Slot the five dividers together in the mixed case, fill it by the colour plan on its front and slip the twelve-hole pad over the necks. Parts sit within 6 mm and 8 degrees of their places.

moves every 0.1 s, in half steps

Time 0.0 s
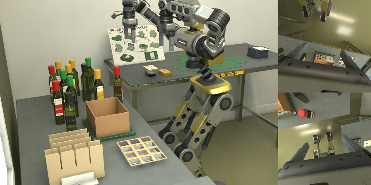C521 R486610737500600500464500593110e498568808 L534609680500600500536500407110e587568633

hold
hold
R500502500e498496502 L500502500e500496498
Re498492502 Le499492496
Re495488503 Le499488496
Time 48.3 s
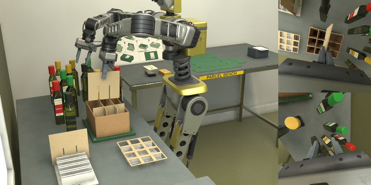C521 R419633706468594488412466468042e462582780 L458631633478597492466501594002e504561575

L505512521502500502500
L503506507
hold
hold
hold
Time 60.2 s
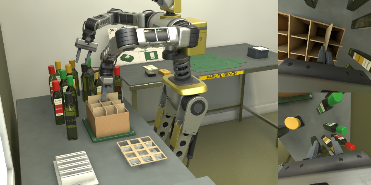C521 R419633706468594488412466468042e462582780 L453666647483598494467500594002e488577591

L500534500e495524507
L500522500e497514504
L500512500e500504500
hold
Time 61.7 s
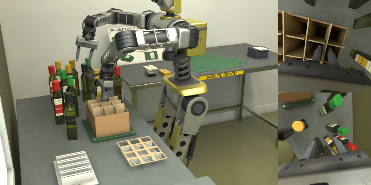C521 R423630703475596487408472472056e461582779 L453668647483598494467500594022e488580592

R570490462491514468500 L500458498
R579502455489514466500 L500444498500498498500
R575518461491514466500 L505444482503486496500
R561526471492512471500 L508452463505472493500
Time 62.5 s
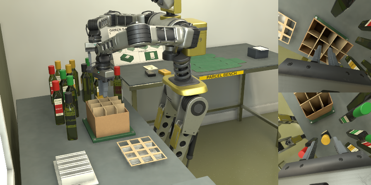C521 R443635693503598479401500486056e458585774 L456651626495600497435499576022e500571576

L513500397503482494500
R498500500 L517506397503490496500
L523508398500494498500
L527508399500496498500
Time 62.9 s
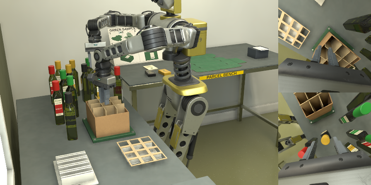C521 R443635693503598479401500486056e458585774 L460652606497600499430499571022e514572564

L529508401500496498500
L529508401500496498500e563504469
L529508399500496498500
L531508399500496500500
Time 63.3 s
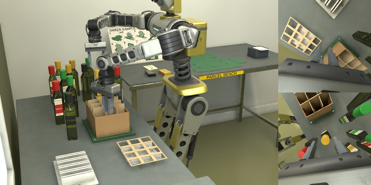C521 R443635693503598479401500486056e458585774 L467653582499600500427499569022e529574557

L533510402500494500500
L531512403500494498500
L527514411
L526516423500496498500
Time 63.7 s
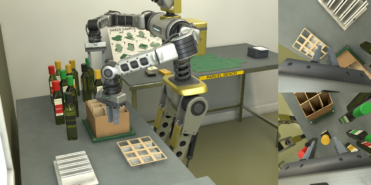C521 R443635693503598479401500486056e458585774 L473656562499600500425499566022e540577553

L518516444
L511514467
L504508486498498500500
hold
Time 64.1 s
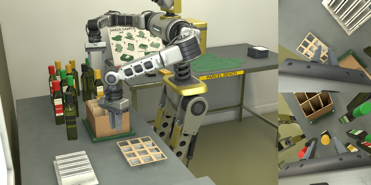C521 R443635693503598479401500486056e458585774 L476659556500600500424500565022e543579553

hold
hold
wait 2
L498498500
hold
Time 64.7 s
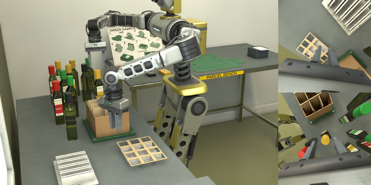C521 R443635693503598479401500486056e458585774 L475658556500600500424500565022e543579553

hold
hold
R500510500
R500522502
R500538502
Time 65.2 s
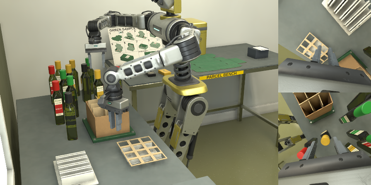C521 R443637693503598479401500486056e458585775 L475658556500600500424500565022e543579553

R500546502
R500542500
R500530500
R500514500
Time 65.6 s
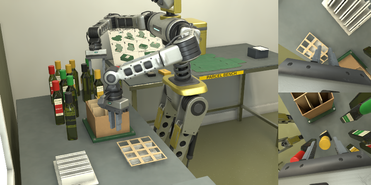C521 R443645693503598479401500486056e458589775 L475658556500600500424500565022e543579553

R500504500e498494498
Le496492501
hold
hold
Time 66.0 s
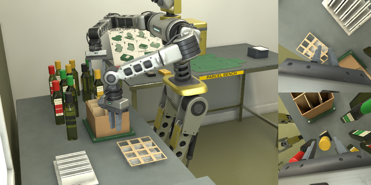C521 R443646693503598479401500486056e458588774 L475658556500600500424500565022e543578553

R500500500500500500460
R500500500500500500460
R500500500500500500461
hold
R500498500
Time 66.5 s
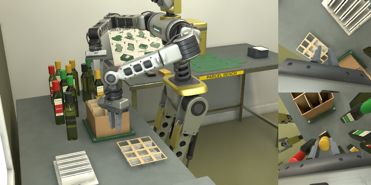C521 R443646693503598479401500486032e458588774 L475658556500600500424500565022e543578553

R500488500
R500470498
R499440492
R499416482500502500500
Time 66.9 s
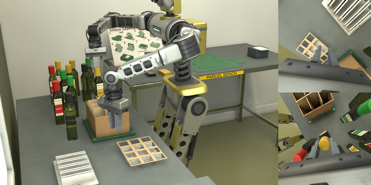C521 R443640693503598480401500486032e458586774 L475658556500600500424500565022e543578553

R495406463500504500500
R496406447500504502500
R498410435498504502500e471456439
R498414429498506502500e472452429
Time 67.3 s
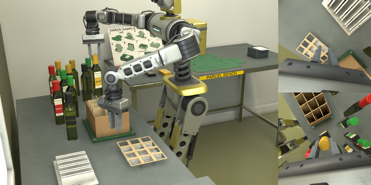C521 R442620682503598480401501489032e452578764 L475659556500600500424500565022e543578553

R499420425e475456423
R500424419498504502500e480458418
R505436412e485460411
R510448404500502500500e490464403
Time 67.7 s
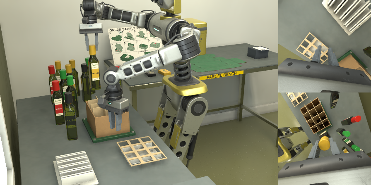C521 R442605665502598479400500492032e447569746 L475659556500600500424500565022e543578553

R515464399500502500500e497470400
R518478395498504502500e503478401
R520490394e509484400
R522496394e515488397 L500500502
